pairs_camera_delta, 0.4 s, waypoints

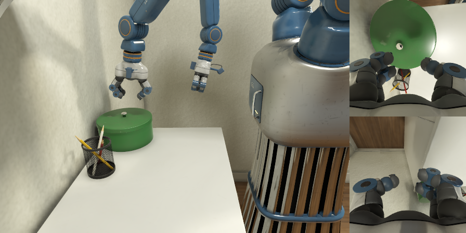R 95 -120 1020, -23 95 23, -6 22 -97, 30, tips 0 -27 108, 15 26 110, -16 26 110. L -152 -76 838, -12 91 41, 99 14 -3, 44, tips 0 34 108, 15 -33 110, -15 -33 110. Camera 424, -4 -92 -39

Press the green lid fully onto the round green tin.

R: position x=+0 y=+0 z=+0 grip=+1 thumb thumb_x=+0 thumb_y=+1 thumb_z=+0 index index_x=+0 index_y=+0 index_z=+0 middle middle_x=+0 middle_y=-1 middle_z=+0 | L: position x=+49 y=-22 z=-63 rotation rx=+0.0 ry=+0.1 rz=-0.2 grip=+1 thumb thumb_x=+0 thumb_y=+0 thumb_z=+0 index index_x=+0 index_y=+0 index_z=+0 middle middle_x=+0 middle_y=+0 middle_z=+0
